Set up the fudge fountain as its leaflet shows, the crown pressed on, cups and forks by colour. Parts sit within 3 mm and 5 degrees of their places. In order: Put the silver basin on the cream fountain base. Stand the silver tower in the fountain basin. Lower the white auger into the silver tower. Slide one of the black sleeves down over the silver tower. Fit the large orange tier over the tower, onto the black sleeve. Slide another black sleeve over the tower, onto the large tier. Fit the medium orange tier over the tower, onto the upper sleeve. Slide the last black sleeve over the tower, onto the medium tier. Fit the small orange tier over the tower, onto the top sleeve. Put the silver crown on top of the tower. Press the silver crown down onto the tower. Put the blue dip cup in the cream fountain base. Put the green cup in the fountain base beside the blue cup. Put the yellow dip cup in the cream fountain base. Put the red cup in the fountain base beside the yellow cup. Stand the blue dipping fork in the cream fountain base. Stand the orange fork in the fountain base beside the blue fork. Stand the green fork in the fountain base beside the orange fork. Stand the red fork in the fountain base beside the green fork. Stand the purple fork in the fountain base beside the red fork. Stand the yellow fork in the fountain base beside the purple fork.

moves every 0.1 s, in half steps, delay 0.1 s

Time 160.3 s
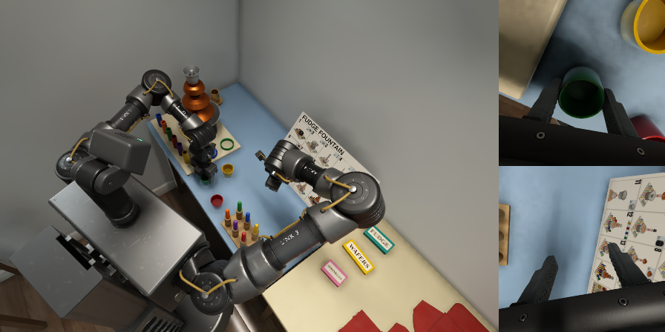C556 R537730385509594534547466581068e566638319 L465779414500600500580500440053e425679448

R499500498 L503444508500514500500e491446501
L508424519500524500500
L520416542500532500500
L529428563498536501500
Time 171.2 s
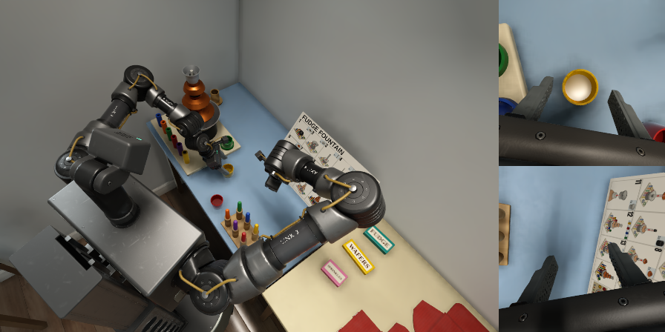C556 R537730385509594534547466581068e566638319 L488771425549587507514500401074e409683453

L510546500
L507530500
L503514501
hold
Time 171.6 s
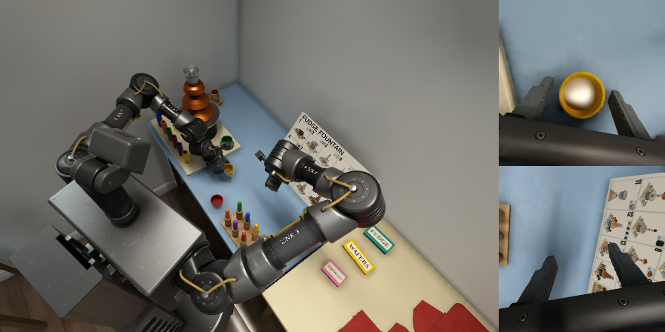C556 R537730385509594534547466581068e566638319 L490779425549587507514500401074e411689453

hold
L500498500500500500473
hold
hold
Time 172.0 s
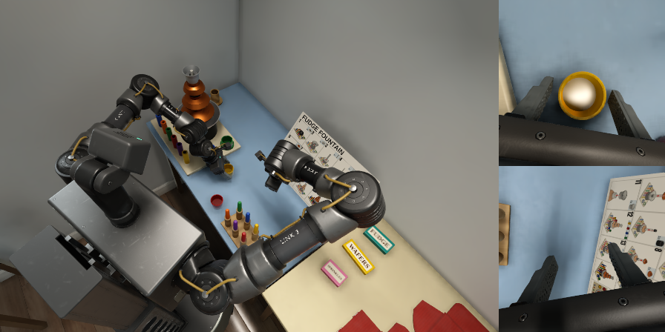C556 R537730385509594534547466581068e566638319 L490780425549587507514500401064e411689453

L500500500
hold
hold
L500500500500500500493
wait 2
L500486500500500500504
L495470503
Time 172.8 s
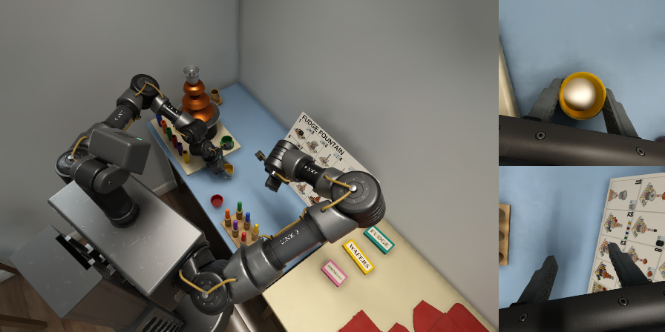C556 R537730385509594534547466581068e566638319 L490779425549587507514500401052e411688453

L481450518500496500500
L461440532500494500500e453448513
L437434546500490500500e427442514
L420438550500490500500e406446512
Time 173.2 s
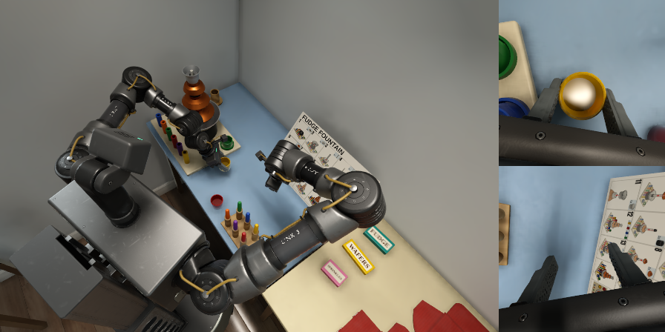C556 R537730385509594534547466581068e566638319 L483768431549587509518500402052e402679455

L410440550500490500500e391456507
L407442545500490500500e384460500
L403446543500488500500e381462493
L402446541500488500500
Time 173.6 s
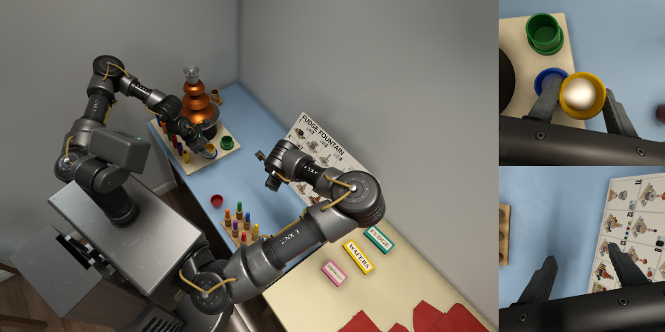C556 R537730385509594534547466581068e566638319 L464756441549586513525500403052e378671455

L402448541500490500500
L402450541498490501500
L400450542498490501500
L400452542500490500500
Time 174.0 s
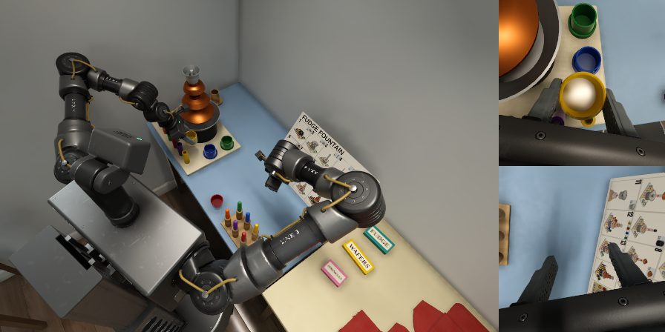C556 R537730385509594534547466581068e566638319 L444745449548586516532499405052e353667449

L400454545501488502500e387504449
L401456547501488502500e396508445
L401460554501488502500e408518444
L403468560500490500500e418530445
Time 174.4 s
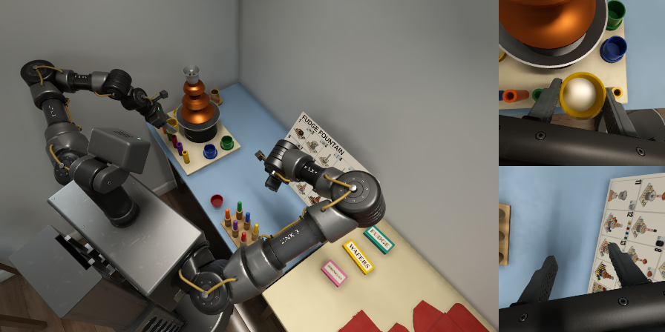C556 R537730385509594534547466581068e566638319 L424737458546586520540500408052e332670438

L408478571500490500500e438528453
L421490579500490500500
L439508588501488502500
L462524592501490502500
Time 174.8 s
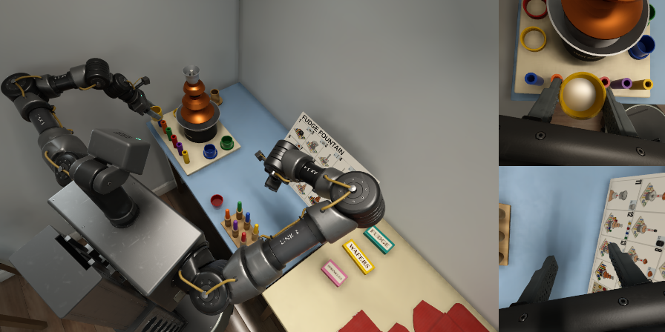C556 R537730385509594534547466581068e566638319 L408734474545586523546499411052e322675431

L487542597501490502500
L507556598501488502500
L524568595501488502500
L537572589501488502500
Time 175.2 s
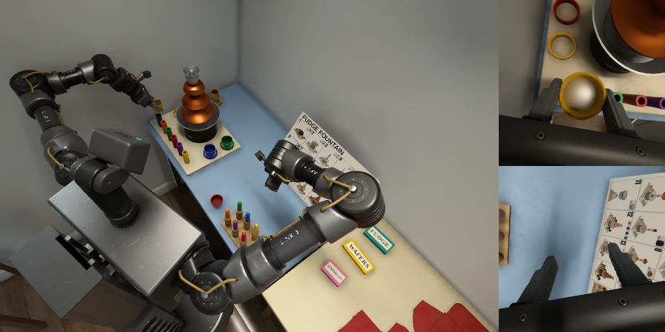C556 R537730385509594534547466581068e566638319 L408745493543587525552499415052e330674438

L547576582502490499500
L554576575502490499500
L554574565502490499500e591518547
L552568554503490501500
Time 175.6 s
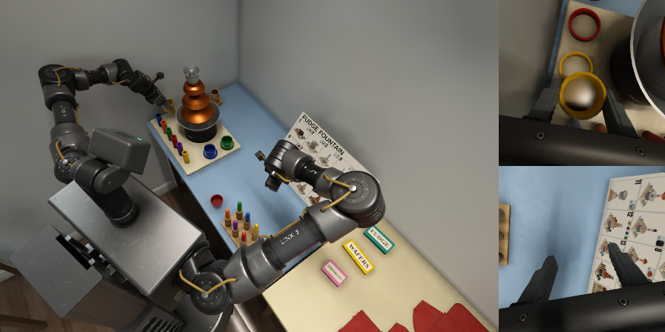C556 R537730385509594534547466581068e566638319 L417760508541587528558499419052e347676448

L541556538503492501500
L530544523
L518530512500498500500
L508520504500498500500
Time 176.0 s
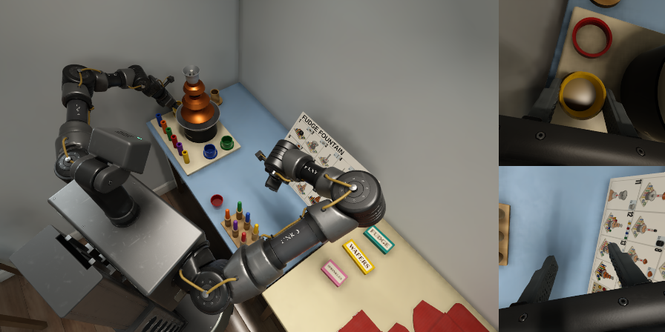C556 R537730385509594534547466581068e566638319 L423769514540587530561500421052e357680452

L502510499
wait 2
L500500500
hold
L500502500
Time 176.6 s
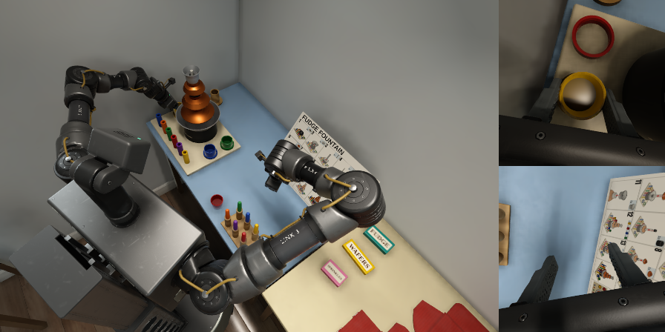C556 R537730385509594534547466581068e566638319 L424771514539587531562500421052e358681452

L499506498
L499510498
L499516498
L502516499
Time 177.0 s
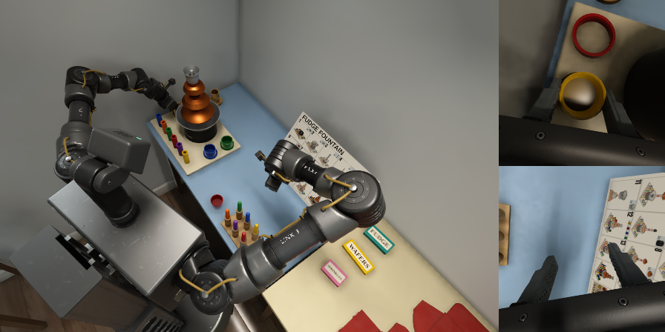C556 R537730385509594534547466581068e566638319 L423772514539587531562500421052e358682452

L502514499
hold
L499502498
hold
